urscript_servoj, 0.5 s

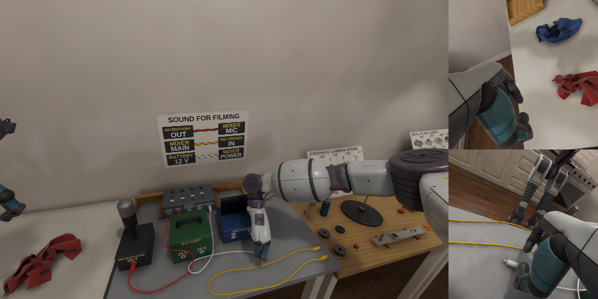R joints 111 46 -113 90 -60 84 55, 613 -262 36, 3 -1 -100, -94 33 -3, 11, tips 24 36 133, 26 80 135, 9 54 93. L joints 136 67 -105 112 -91 112 -34, 612 416 337, 7 -25 -97, 24 -93 26, 10, tips 24 -36 133, 26 -80 136, 8 -54 93. Torso joints 485. Base. Head -14 24. Camera 202 -22 664, 89 -21 -41, -23 -97 0
servoj([1.9296, 0.8041, -1.9808, 1.5753, -1.0479, 1.4604, 0.9641]) # right
rq_move(232) # right
set_thumb([0.024, 0.036, 0.133]) # right
set_index([0.026, 0.080, 0.135]) # right
set_middle([0.009, 0.054, 0.093]) # right
servoj([2.3704, 1.1682, -1.8303, 1.9506, -1.5941, 1.9479, -0.5928]) # left
rq_move(233) # left
set_thumb([0.024, -0.036, 0.133]) # left
set_index([0.026, -0.080, 0.136]) # left
set_middle([0.008, -0.054, 0.093]) # left
set_torso([0.485])
set_base([0.000, 0.000, 0.0000])
set_head([-0.2366, 0.4233])

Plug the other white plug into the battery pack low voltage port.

servoj([1.9232, 0.8064, -1.9720, 1.5635, -1.0371, 1.4204, 1.0253]) # right
rq_move(233) # right
rq_move(232) # left
set_middle([0.008, -0.055, 0.092]) # left
